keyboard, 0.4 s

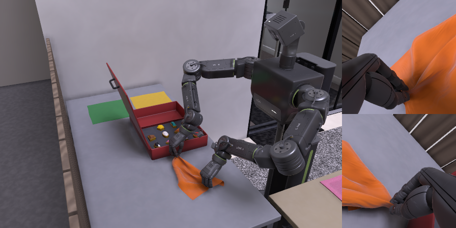R 12 897 1133, -1 100 -1, -89 -1 -45, 0, tips 11 31 106, 17 41 105, 4 44 106, -11 38 102, -23 40 92. L 140 922 960, -1 100 -1, 83 1 56, 0, tips 12 -29 105, 17 -39 104, 4 -38 105, -11 -38 102, -23 -40 92. Base. Camera 951, -1 51 86, 100 2 0

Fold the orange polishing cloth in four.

R> a6 r16 s2 L> a9 r25 s6 e2
